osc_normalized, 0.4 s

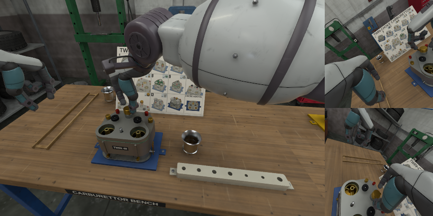R 763 34 1008, 3 3 -100, 65 76 4, 21, tips 21 29 153, 23 87 155, 9 54 91. L 702 279 1043, 1 0 -100, -100 3 -1, 23, tips 22 -28 153, 22 -89 155, 9 -54 92. Camera 385 -147 1284, 80 14 -59, 16 -99 -1

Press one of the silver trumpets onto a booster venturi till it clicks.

[-0.015, -0.172, 0.135, 0.003, 0.000, -0.252, 0.34, 0.001, -0.085, 0.001, -0.004, 0.086, 0.000, 0.000, 0.004, 0.010, -0.001, 0.001, 0.000, 0.000, 0.000, 0.000, 0.61, 0.000, 0.000, 0.000, 0.000, 0.000, 0.000, 0.000, 0.000, 0.000]
